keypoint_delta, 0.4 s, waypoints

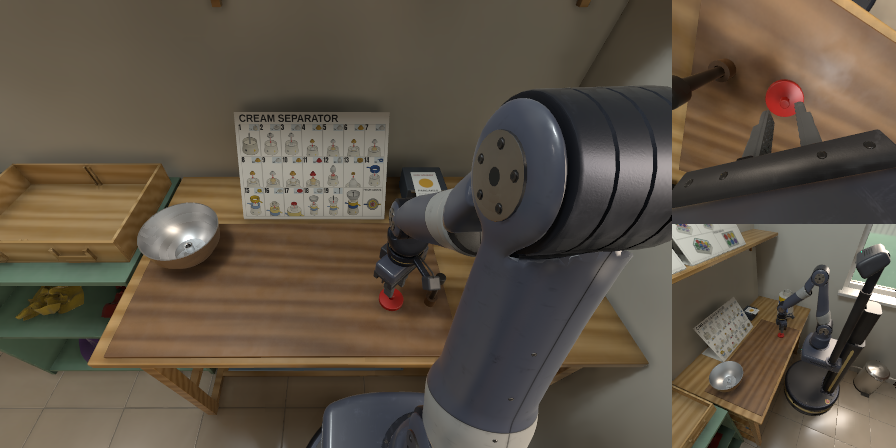R 132 609 361, 0 100 0, -74 0 -67, 29. Base. Head 0 48. Camera 680, 0 74 67, 100 0 0

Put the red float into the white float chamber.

R500536500 E500500
